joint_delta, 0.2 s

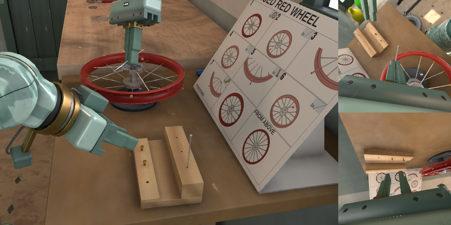R joints 85 38 -69 97 -120 60 -15, 635 -68 95, 45 62 -64, -81 58 0, 22. L joints 103 40 -74 90 -105 98 79, 578 134 150, 7 -47 -88, -84 44 -30, 0. Torso joints 223. Base. Camera 806 -490 406, -19 84 -50, 97 24 3

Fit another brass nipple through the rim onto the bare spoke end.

R487457487452478480504500 L492523492518501539619499 B500500500
